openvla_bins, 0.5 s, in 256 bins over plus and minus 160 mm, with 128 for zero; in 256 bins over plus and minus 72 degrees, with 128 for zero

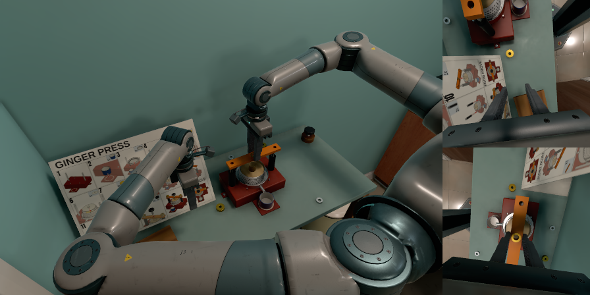R 120 23 931, 5 73 68, -42 -60 68, 33. L -104 171 843, 4 73 68, 42 61 -67, 50. Base. Camera 841, -4 -73 -68

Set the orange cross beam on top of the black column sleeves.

129 143 143 128 128 128 55 128 128 128 128 128 128 99 128 128 128
